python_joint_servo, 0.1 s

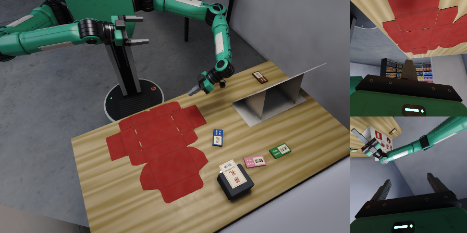R joints 104 26 -87 107 -42 21 -15, 494 161 1276, -6 97 -22, -94 2 34, 100. L joints 77 60 -85 77 136 -74 81, 637 335 970, -4 -77 -64, 97 -19 17, 0. Torso joints 640. Base. Camera 1278 97 1777, -54 12 -83, 27 96 -3
right.servo_j([1.808, 0.448, -1.521, 1.859, -0.731, 0.363, -0.258])
right.gripper.move(0.100)
left.servo_j([1.349, 1.039, -1.478, 1.343, 2.370, -1.299, 1.415])
left.gripper.move(0.000)
torso.move(0.640)
base.move(0.000, 0.000, 0.000)

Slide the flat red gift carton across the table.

right.servo_j([1.903, 0.409, -1.687, 1.852, -0.597, -0.006, 0.052])
left.servo_j([1.267, 1.043, -1.480, 1.347, 2.514, -1.113, 1.534])
